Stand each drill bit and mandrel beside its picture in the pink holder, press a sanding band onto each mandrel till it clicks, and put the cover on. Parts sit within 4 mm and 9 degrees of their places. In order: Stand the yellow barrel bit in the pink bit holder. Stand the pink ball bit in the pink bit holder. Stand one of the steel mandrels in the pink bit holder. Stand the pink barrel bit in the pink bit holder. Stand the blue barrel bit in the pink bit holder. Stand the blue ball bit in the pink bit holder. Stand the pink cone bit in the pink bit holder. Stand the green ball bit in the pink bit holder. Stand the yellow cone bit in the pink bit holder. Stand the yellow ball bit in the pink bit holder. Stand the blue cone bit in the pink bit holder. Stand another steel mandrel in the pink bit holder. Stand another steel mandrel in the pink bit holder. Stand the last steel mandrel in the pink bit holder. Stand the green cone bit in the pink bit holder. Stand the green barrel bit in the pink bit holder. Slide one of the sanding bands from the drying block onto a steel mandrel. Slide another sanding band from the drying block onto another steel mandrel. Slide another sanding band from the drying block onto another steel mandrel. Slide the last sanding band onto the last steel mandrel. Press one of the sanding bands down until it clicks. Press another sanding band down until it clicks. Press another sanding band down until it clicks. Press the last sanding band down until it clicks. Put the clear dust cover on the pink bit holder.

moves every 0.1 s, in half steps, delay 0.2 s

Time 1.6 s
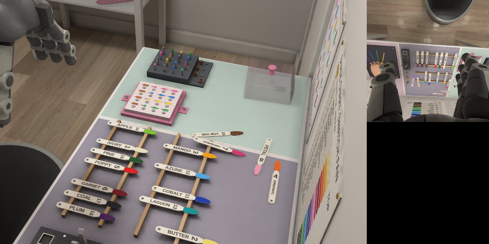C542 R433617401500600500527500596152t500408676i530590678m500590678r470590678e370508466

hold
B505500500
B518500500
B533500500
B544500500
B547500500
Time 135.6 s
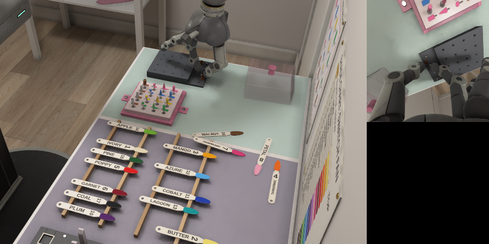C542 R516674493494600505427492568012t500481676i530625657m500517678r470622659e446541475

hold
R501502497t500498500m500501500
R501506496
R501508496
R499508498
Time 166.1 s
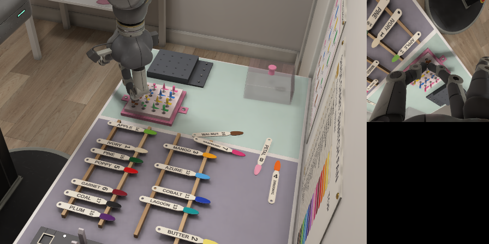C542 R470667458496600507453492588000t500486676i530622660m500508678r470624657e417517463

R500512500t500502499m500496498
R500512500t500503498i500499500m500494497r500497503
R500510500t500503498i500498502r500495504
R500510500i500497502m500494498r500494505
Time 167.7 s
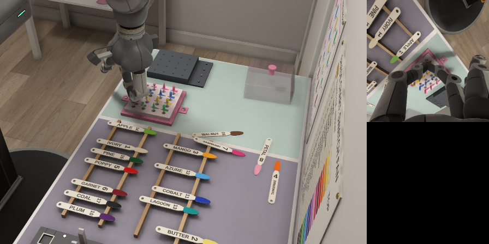C542 R470669459496600507453492588000t500489675i530611668m500506678r470611668e418518462

R505510521
R503514509
R503512501
R500510500
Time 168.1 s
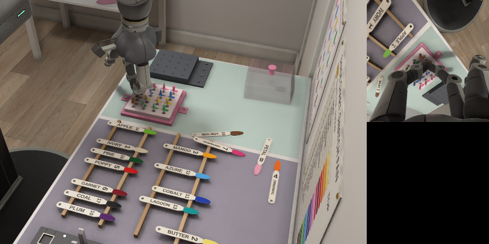C542 R472668465496600507453492588000t500488676i530611668m500508678r470611668e419518465

R498510501m500494498
R497512499
R499516498
R500514500
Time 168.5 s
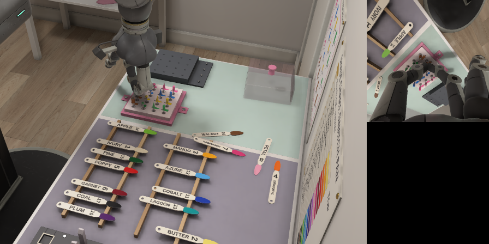C542 R472670465496600507453492588000t500490675i530611668m500505677r470611668e420519465

hold
R498514501
hold
R498512501
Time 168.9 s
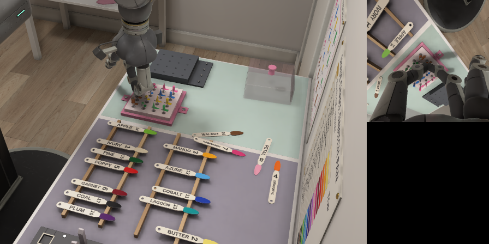C542 R472670465496600507453492588000t500490675i530611668m500505677r470611668e420519465

R498502501
R499490503
R504484518
R510484533
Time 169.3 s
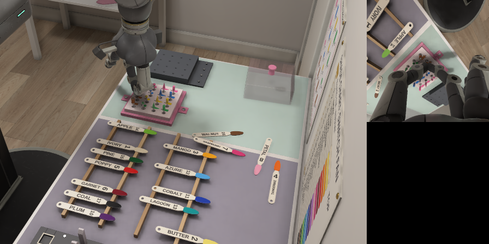C542 R472669465496600507453492588000t500489675i530611668m500506678r470611668e419518465

R509496531
R507510521
R503514509
R501512502
